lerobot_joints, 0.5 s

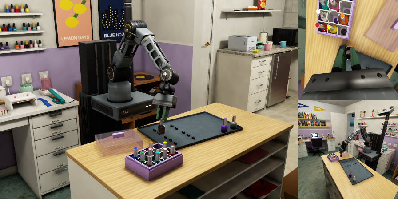R joints 6 31 99 -33 43 -95, 562 -127 153, 16 -39 -91, -93 -38 0, 15. Torso joints 577. Base. Camera 1461 -971 622, -72 62 -30, 65 76 0
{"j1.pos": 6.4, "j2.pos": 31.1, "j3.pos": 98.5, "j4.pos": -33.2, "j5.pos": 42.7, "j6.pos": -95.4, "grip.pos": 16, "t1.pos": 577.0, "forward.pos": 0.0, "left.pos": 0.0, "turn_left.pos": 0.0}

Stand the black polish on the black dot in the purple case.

{"j1.pos": 12.8, "j2.pos": 40.5, "j3.pos": 82.4, "j4.pos": -29.0, "j5.pos": 45.7, "j6.pos": -106.6, "grip.pos": 0, "t1.pos": 577.0, "forward.pos": 0.1, "left.pos": 0.0, "turn_left.pos": 0.0}
